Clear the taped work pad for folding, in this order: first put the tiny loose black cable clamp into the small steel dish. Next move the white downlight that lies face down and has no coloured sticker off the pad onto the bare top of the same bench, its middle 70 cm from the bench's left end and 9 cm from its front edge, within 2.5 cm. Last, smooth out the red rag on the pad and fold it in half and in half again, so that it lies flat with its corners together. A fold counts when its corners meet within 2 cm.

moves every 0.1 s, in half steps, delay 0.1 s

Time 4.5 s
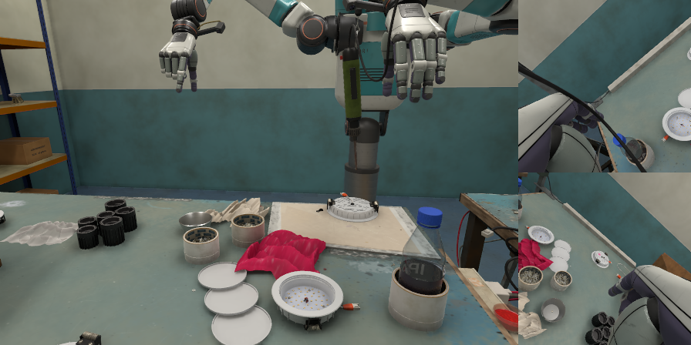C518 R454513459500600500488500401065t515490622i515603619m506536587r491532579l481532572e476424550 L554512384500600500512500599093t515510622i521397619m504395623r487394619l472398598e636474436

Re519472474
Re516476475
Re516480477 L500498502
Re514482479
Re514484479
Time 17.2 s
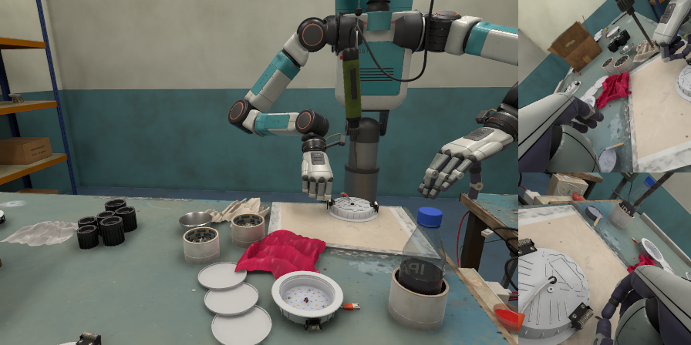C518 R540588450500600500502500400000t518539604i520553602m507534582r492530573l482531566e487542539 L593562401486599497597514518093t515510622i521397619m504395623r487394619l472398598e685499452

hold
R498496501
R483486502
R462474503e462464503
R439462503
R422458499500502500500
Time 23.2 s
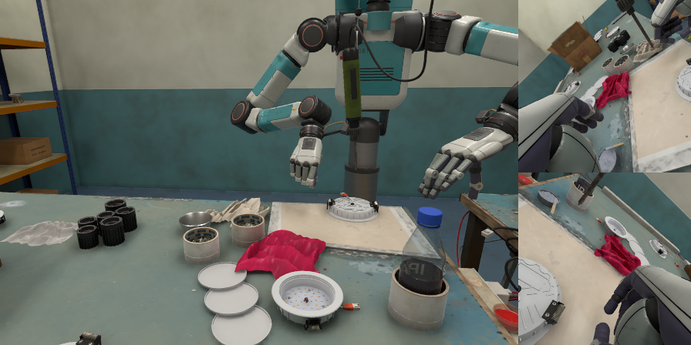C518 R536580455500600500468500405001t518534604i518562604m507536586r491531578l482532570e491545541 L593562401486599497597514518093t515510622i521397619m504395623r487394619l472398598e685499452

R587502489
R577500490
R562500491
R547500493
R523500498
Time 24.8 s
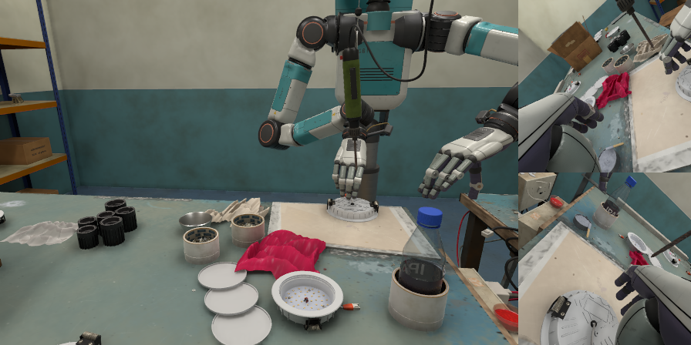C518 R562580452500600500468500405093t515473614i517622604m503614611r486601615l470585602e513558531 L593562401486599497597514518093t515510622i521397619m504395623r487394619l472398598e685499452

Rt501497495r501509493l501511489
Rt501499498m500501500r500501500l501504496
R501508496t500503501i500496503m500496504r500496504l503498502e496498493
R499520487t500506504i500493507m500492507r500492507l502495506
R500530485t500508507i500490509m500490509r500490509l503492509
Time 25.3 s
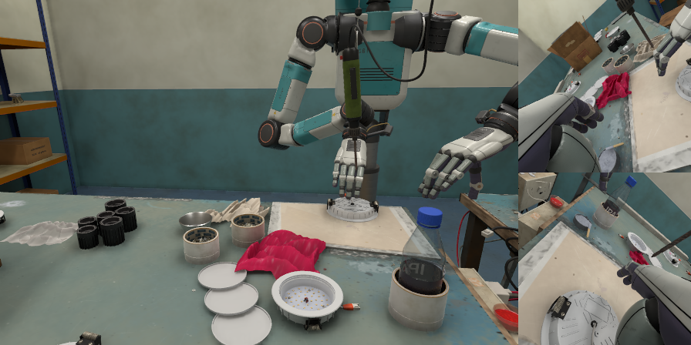C518 R562581452500600500468500405093t515464606i522630600m504630605r487630602l469621581e513557530 L593562401486599497597514518093t515510622i521397619m504395623r487394619l472398598e685499452

R500534490t500510508i500489509m500489509r500489509l502493508
R501532496t500509507i500498501m500501499r500496503l501498502
R500526500t500507504i500497501m500499500r500496502l500498502
R500516502t500498499i500499501m500498502r500498501
R500506502t500501500i500497503
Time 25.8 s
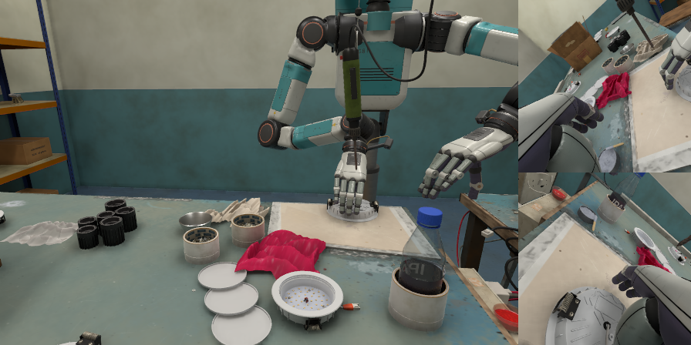C518 R562589449500600500468500405093t515477616i522619608m504622612r487619611l472613589e513557531 L593562401486599497597514518093t515510622i521397619m504395623r487394619l472398598e685499452

Rm500496503
Rt500503501i500497503
Rt500502501i500498501m500497501r500498502l500498502
Rt500501500m500498501r500499501
Rt500504501i500496502m500495503r500496503l500496503
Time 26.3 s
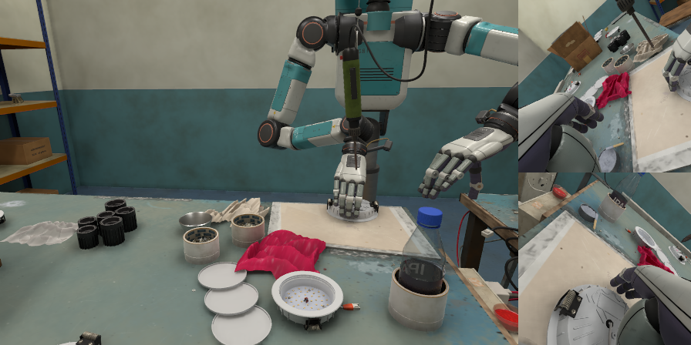C518 R562590449500600500468500405093t515479617i521615612m504616616r488616613l471611592e513557532 L593562401486599497597514518093t515510622i521397619m504395623r487394619l472398598e685499452

Rt500507503i500493505m500493505r500493504l500494505
Rt500509505i500490507m500490506r500490505l500492506
Rt500509505i500490506m500489504r500489504l500491506
Ri500490504m500494501r500489502l501492505
R500500500t500500499i500498501m500499500r500496501l500497502
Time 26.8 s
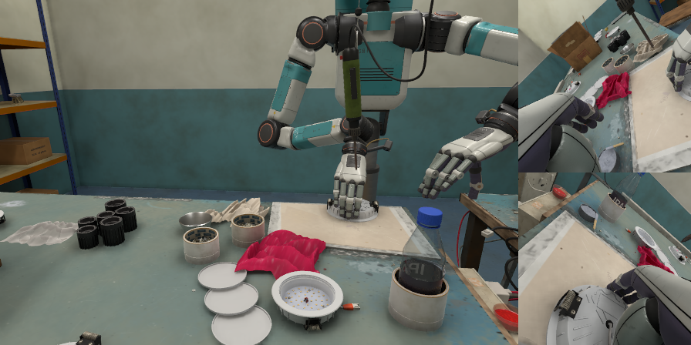C518 R562590449500600500468500405093t515485621i521605618m504606622r488604619l471600599e513557532 L593562401486599497597514518093t515510622i521397619m504395623r487394619l472398598e685499452

Rt500509500i500496501m500498500
Rt500519502i499492502m500496501
Rt500521503i499491502m500495501r500497501
Ri499487504m500490503r500495501
Rt498518502r501494502l501498501
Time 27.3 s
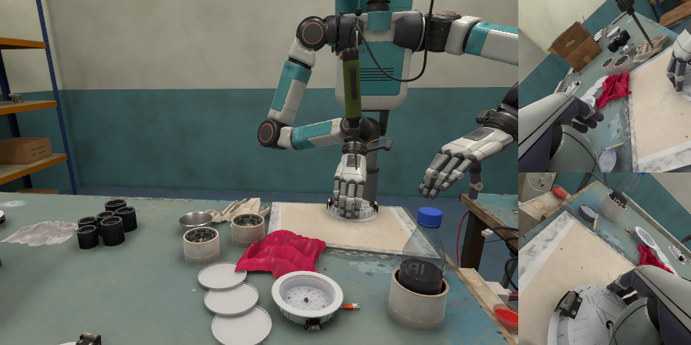C518 R562590449500600500468500405093t516489621i521605618m504607622r487603619l471599600e513557531 L593562401486599497597514518093t515510622i521397619m504395623r487394619l472398598e685499452

Rm501489502
hold
hold
R496478501t497520502m501491501r501497501
R483456502
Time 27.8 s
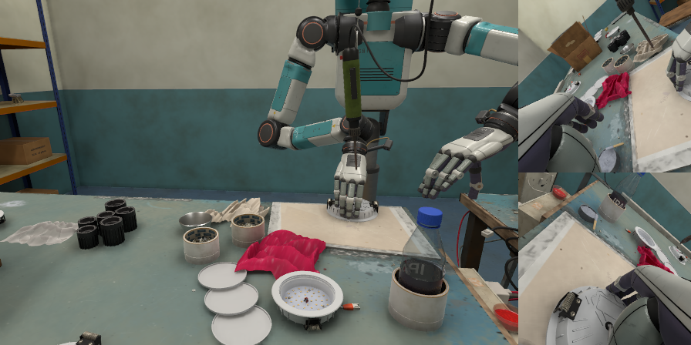C518 R562589449500600500468500405093t516489621i521603619m504605623r487602620l472597601e513557531 L593562401486599497597514518093t515510622i521397619m504395623r487394619l472398598e685499452

R452450502t497518501i500491502r501495501
R420456505e434470510
R402468506e417458520
R395478507e414450530
R393484506500496500500
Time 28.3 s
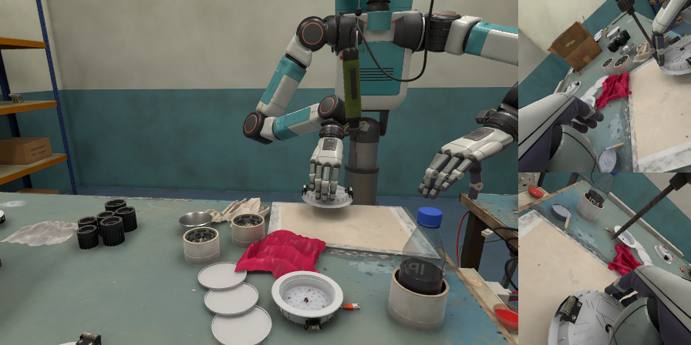C518 R540578450500600500468500405093t515490622i522601620m504604623r487602620l472597601e495549536 L593562401486599497597514518093t515510622i521397619m504395623r487394619l472398598e685500452

R393486508500492502500
R392492510500486502500
R394496513500480500500
R394496513500476500500
R394498513500474500500
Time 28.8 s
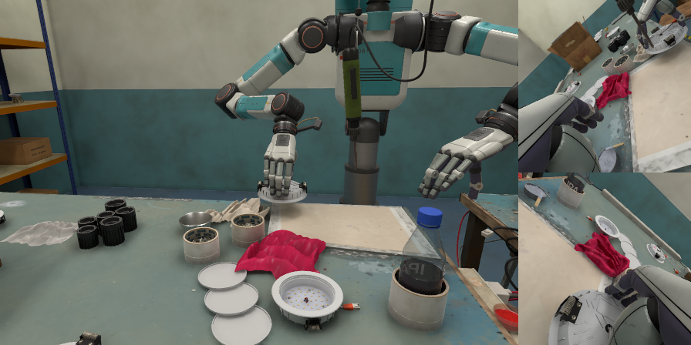C518 R514576453500600500480500402093t515490622i522601620m504604623r487602620l472597601e475529546 L593562401486599497597514518093t515510622i521397619m504395623r487394619l472398598e685500452

R402498511500476500500e434358508
R413498509500480502500i499492502m500493501r501494502e451372496
R419498509500480502500e471402499
R423498510500480500500e489442512
R421498509500480500500e499472522
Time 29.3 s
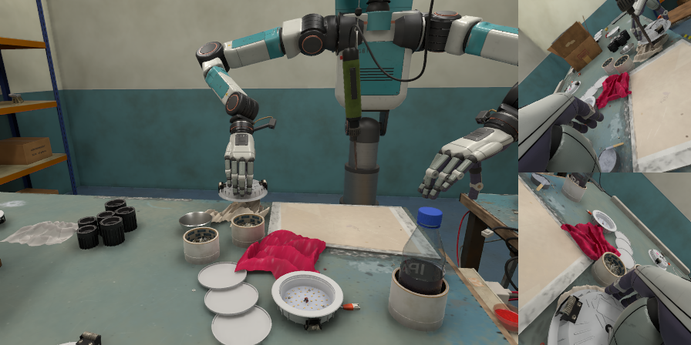C518 R488576456500600500502500400093t515490622i522601620m504604623r487602620l472597601e459495549 L593562401486599497597514518093t515510622i521397619m504395623r487394619l472398598e685499452

R417498510500480500500e501482521
R415498512502480500500e500486515
R411498511501482502500e503504511
R403500509500484502500e509530515
R397502507500486500500e511546507
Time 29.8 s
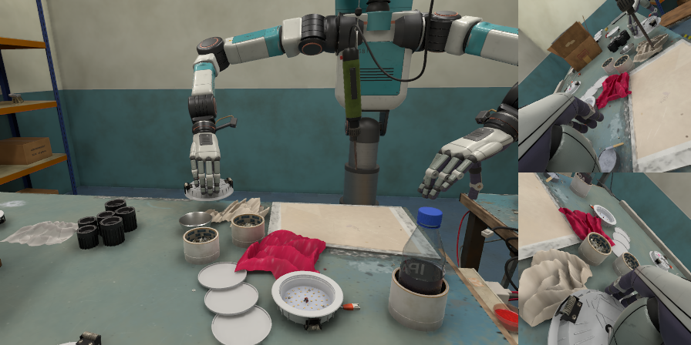C518 R464576458499600501520501402093t515490622i521601620m504604623r487602620l472597601e459490553 L593562401486599497597514518093t515510622i521397619m504395623r487394619l472398598e685500452

R396506505
R398512503500496500500
R401520502
R413530501
R442544500
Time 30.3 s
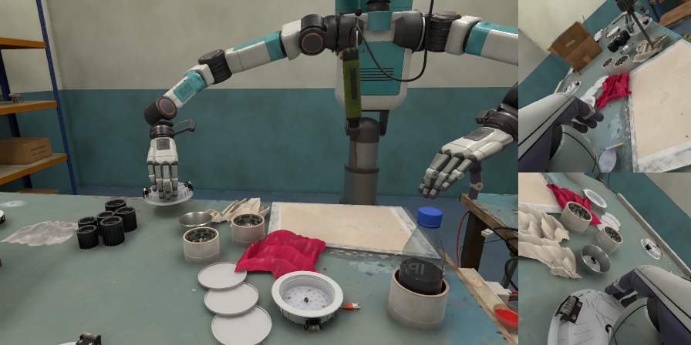C518 R436580460500600501525501403093t515490622i521601620m504604623r487602620l472597601e461500550 L593562401486599497597514518093t515510622i521397619m504395623r487394619l472398598e685499452

R472552497
R488544497
R497528497t497517501i500493502m499492501r502493502
R498512500
hold
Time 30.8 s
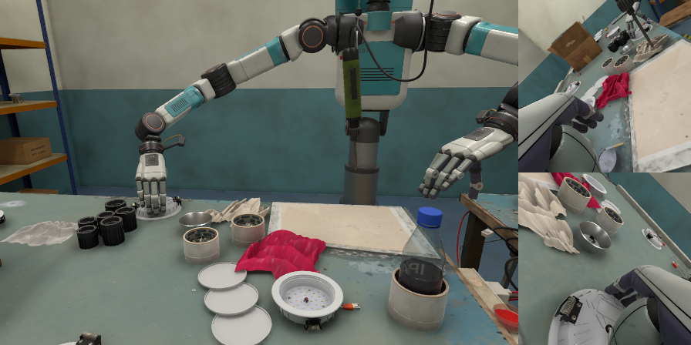C518 R430590459500600500525500403093t515490622i522602620m504604623r488603620l472596601e464512542 L593562401486599497597514518093t515510622i521397619m504395623r487394619l472398598e685499452

R501510504
R501510504502500500500
hold
R500500500500500500500
hold
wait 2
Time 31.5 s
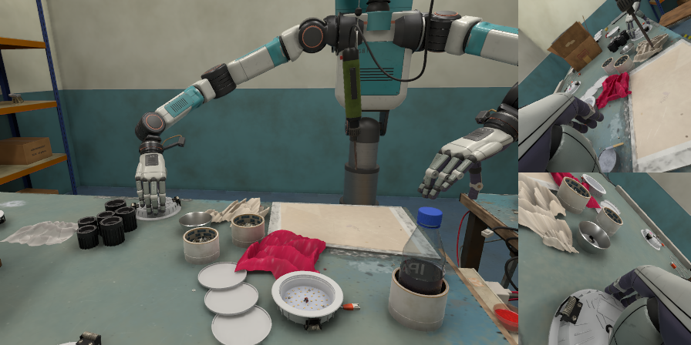C518 R430590458499600499525499403093t515490622i522602620m504604623r488603620l472596601e464512542 L593562401486599497597514518093t515510622i521397619m504395623r487394619l472398598e685500452

hold
R500498500
hold
Rt498516501i499494501r501493502
hold
R500500500t499510501i500496501m500495501r501496501
Rt500502500i500499500m500499500r500499500
Rt500499500i501500500m500501500r500501500
Rl500501500
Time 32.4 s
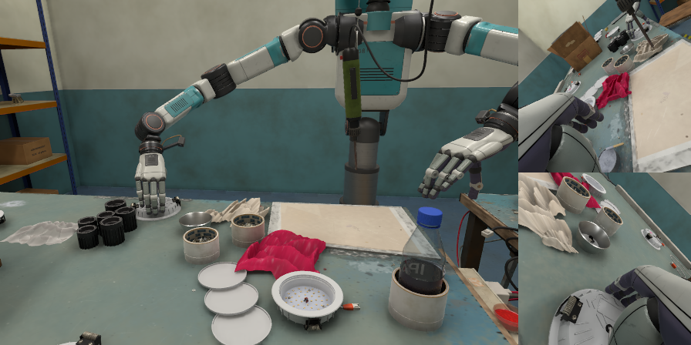C518 R430590458499600499525500403093t516490622i521603619m504606622r487604620l472596601e464512542 L593562401486599497597514518093t515510622i521397619m504395623r487394619l472398598e685499452

Rt499499500i500501500m500501500r501501500l500501499
Rt499499500l500502499
Rt499496498i500504498m500504498r501499499l500503498
Rt499492496i500508496m500507496r500508495l500508495
Rt500492495i500511494m500508495r500509495l500509494
Rt497496497i500508495m500505497
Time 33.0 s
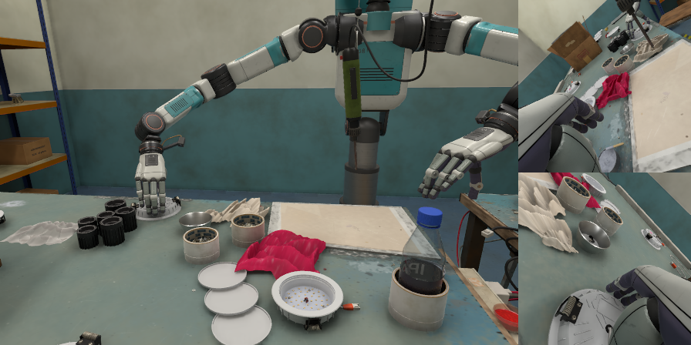C518 R430590458499600499525500403093t515485620i522608617m504610621r488606619l472601599e464512542 L593562401486599497597514518093t515510622i521397619m504395623r487394619l472398598e685499452

Rt501499499r499504498l500505496
Rt501500500i499500499l499504497
Ri499498500
hold
hold
